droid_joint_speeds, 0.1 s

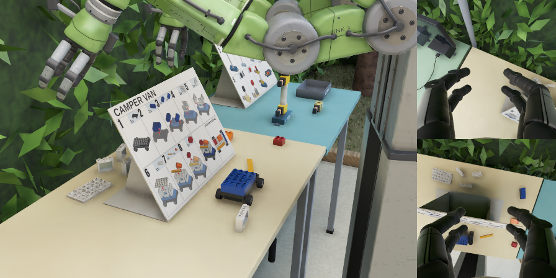R joints 5 -29 87 64 120 149 -150, 474 -229 314, 14 0 -99, -11 -99 -2, 76, tips 18 -46 147, 18 46 147, -18 46 147, -18 -46 147. L joints 5 -32 96 57 147 105 -122, 580 242 378, 57 6 -82, 10 -100 0, 59, tips 18 38 147, 18 -37 147, -18 -37 147, -18 38 147. Torso joints 835. Base. Camera 187 1032 629, 13 -91 -40, -99 -14 0

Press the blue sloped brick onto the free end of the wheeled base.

[0.36, 0.71, -0.45, -0.36, 0.08, -0.13, 0.46, 0.40, 0.000, 0.000, 0.000, 0.000, 0.000, 0.000, 0.000, 0.000, 0.000, 0.000, 0.000, 0.000, 0.00, 0.00, 0.00, 0.00, 0.00, 0.00, 0.00, 0.53, 0.000, 0.000, 0.000, 0.000, 0.000, 0.000, 0.000, 0.000, 0.000, 0.000, 0.000, 0.000, 0.001, 0.000, 0.000, 0.00]
